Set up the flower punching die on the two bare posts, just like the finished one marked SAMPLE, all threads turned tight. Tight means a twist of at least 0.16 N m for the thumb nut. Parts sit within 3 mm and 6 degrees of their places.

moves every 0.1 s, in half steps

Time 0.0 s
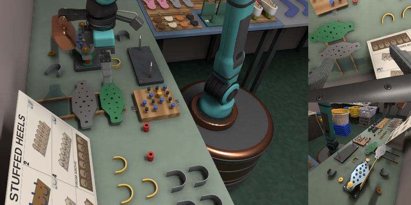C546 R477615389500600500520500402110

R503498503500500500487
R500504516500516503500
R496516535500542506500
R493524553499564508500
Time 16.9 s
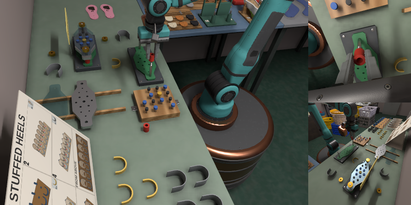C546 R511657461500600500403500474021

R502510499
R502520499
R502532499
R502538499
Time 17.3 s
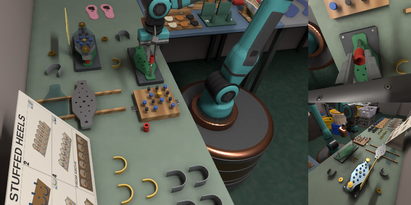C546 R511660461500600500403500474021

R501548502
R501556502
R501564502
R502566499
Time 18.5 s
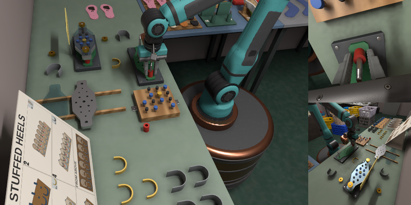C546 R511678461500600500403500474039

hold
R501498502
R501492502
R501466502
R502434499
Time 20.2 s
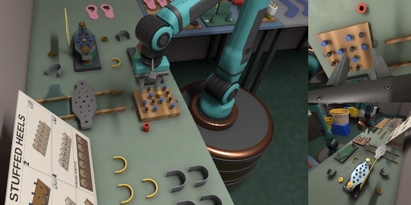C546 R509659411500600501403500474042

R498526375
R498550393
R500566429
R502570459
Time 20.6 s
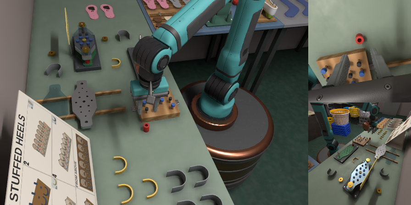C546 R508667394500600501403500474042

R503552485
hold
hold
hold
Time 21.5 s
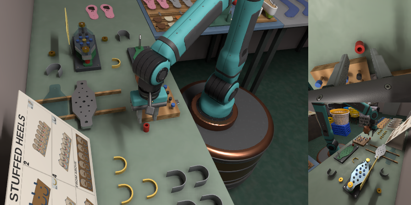C546 R508675393500600500403500474042

R501552502
R501548502
R501542502
R501528502
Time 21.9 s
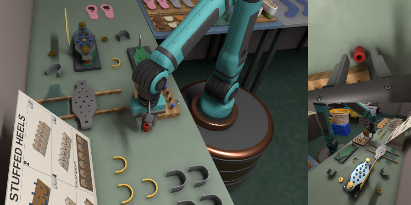C546 R508683393500600500403500474042

hold
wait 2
R501498502
hold
R501498502500500500473
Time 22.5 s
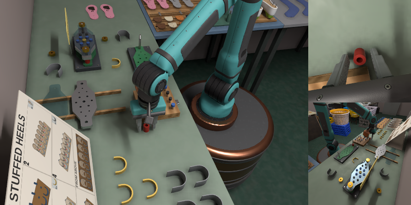C546 R508685393500600500403500474042

hold
hold
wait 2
R501498502500500500494
R501478502
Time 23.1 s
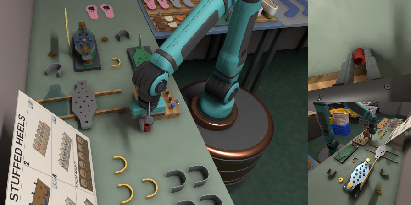C546 R508685393500600500403500474020

R501446504
R500410513
R500384524
R497374542
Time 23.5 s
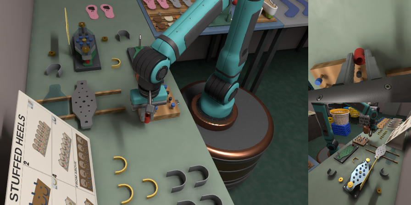C546 R508671395500600500403500474020

R495378565
R492394589
R490414608
R489438625500500500500
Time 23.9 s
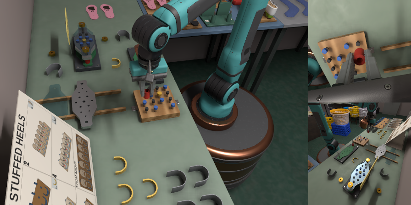C546 R507654409500600500404500474020

R490460635
R489478641
R489488644
R488494645
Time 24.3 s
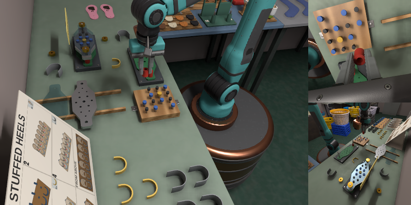C546 R505650432500600499404500474020

R488498645
R488500645
R488500645
R488500645
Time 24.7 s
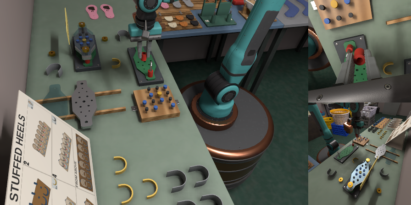C546 R503650455500600499404500474020

R486500644
R488500645
R488500645
R488500645
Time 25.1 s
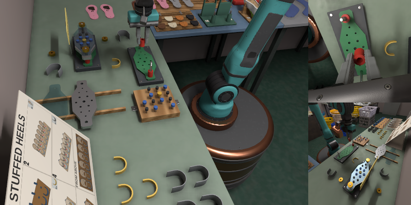C546 R501650478500600499404500474020

R488500645
R486502644
R488506642
R489520623
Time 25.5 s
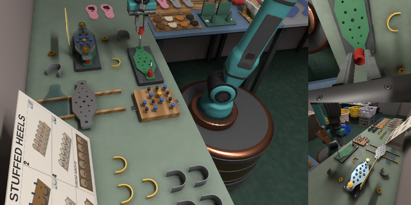C546 R498651501500600499404500474020

R493540587
R498546549
R500534521
hold
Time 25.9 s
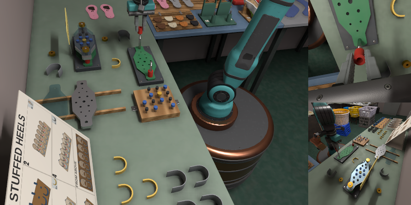C546 R498657510500600500404500474020

hold
R501500502
hold
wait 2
R502510499
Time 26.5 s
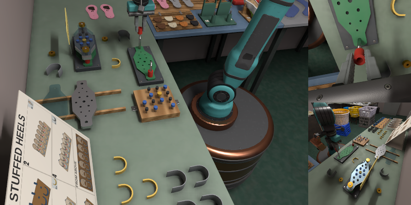C546 R498657510500600500403500474020

R502520499
R502532499
R503538500
R503546500
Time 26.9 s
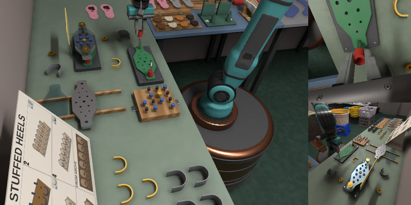C546 R498662510500600500404500474020

R503556500
R502564499
R502568499
R502558499
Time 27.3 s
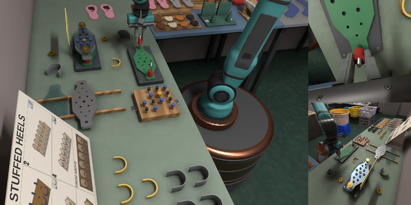C546 R498672510500600500404500474020

R500544500
R501524502
R501510502
hold
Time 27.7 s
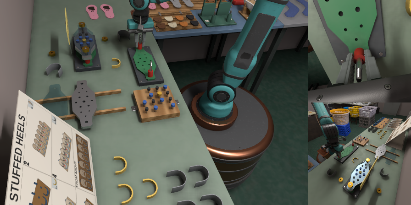C546 R498678510500600500403500474020

hold
hold
R500498500500500500540
R500498500500500500540
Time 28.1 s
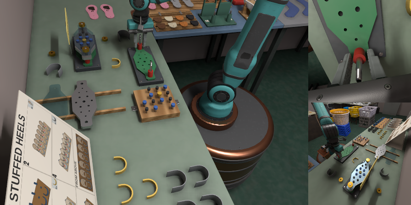C546 R498678510500600500403500474041

R502498499500500500540
R503498500500500500540
R503498500500500500532
hold
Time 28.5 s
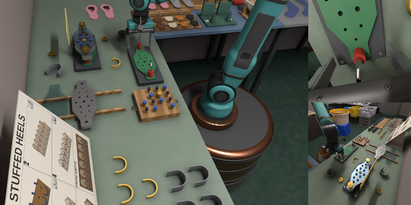C546 R498678510500600500403500474097

R502492499
R502464499
R500432497
R497402490
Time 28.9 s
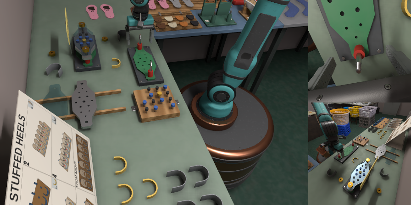C546 R498672510500600500403500474097

R489392475
R472416443
R454452410
R443482388500500500500
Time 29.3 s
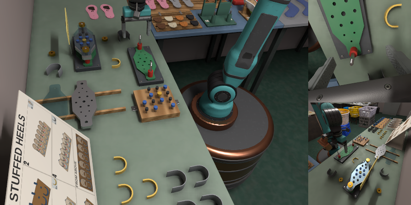C546 R492659500500600500403500474097

R437496378
R436498376
R437500375
R436498373
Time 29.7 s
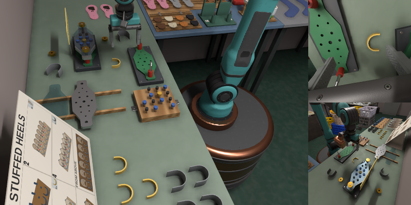C546 R482659480500600501403501474097

R436500373
R434498374
R436500376
R437500375
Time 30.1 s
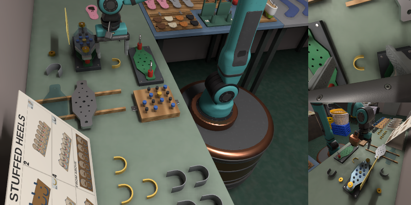C546 R471659460500600501403501474097

R437500375
R436500373
R434500374
R434500374
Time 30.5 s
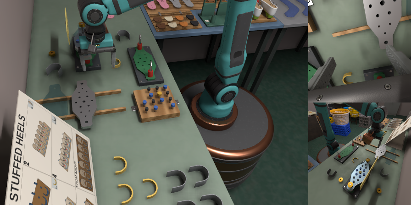C546 R460659440500600501403501474097

R437504378
R442524386
R451546403
R465564432
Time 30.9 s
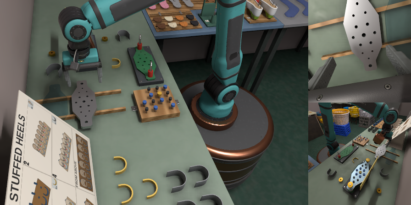C546 R450663422500600501403501474097

R482568463
R493548485
R500526497
hold
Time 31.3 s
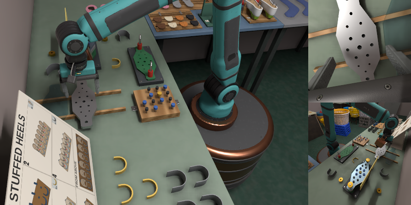C546 R449671418500600500403500474097

R501500502
hold
hold
R501516502
R501534502
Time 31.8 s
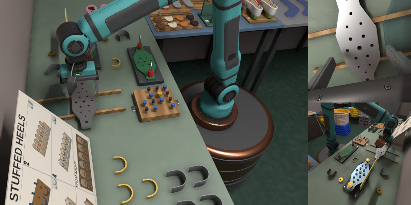C546 R449673419500600500403500474097

R501548502
R501548502
R501544502
R501538502
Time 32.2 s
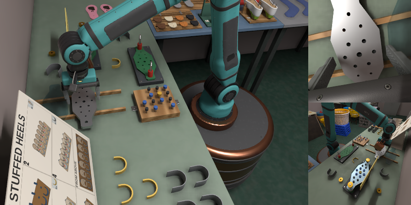C546 R449681418500600500403500474097

R501526502
hold
hold
hold
R503498500500500500480
